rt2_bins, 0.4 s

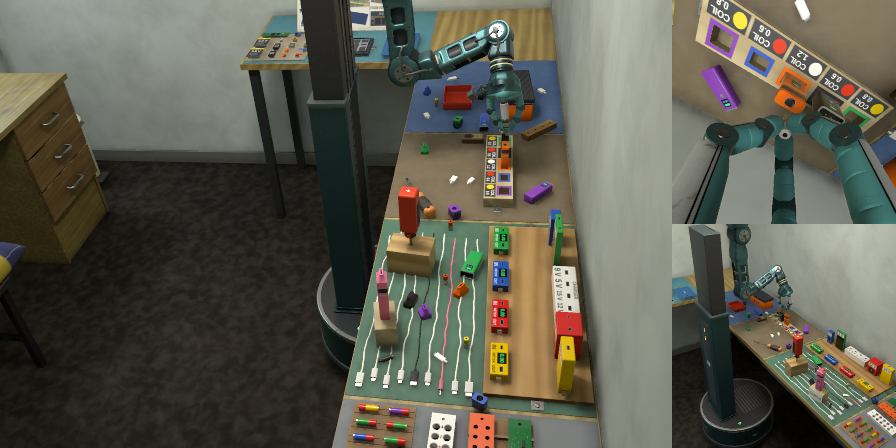R 366 -75 157, 12 -7 -99, 1 100 -7, 6, tips 0 -10 152, 10 6 152, -11 6 152. Base. Camera 313 -1774 1148, -21 77 -61, 98 18 -10

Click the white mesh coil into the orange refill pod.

0 128 127 108 135 145 124 255 128 128 128 128 128 128 128 128 128 128 128 128
